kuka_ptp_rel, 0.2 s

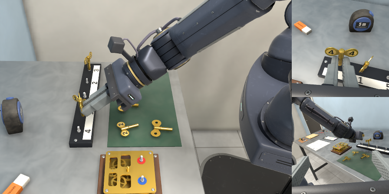R joints 12 -14 -4 145 72 73 55, 272 -74 240, 29 96 -7, 94 -30 -16, 110. L joints 11 21 7 122 -121 43 -56, 518 350 77, 67 45 -58, 54 -84 -3, 7. Torso joints 455. Base. Camera 265 748 510, 22 -72 -65, -94 -33 5

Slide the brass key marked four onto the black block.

R: PTP_REL {A1 -0.01, A2 -0.08, A3 0.03, A4 -0.03, A5 -0.01, A6 0.01, A7 0.12}
L: PTP_REL {A1 2.59, A2 3.09, A3 0.21, A4 0.24, A5 -8.02, A6 2.75, A7 7.52}
L: GRIP(0.4)
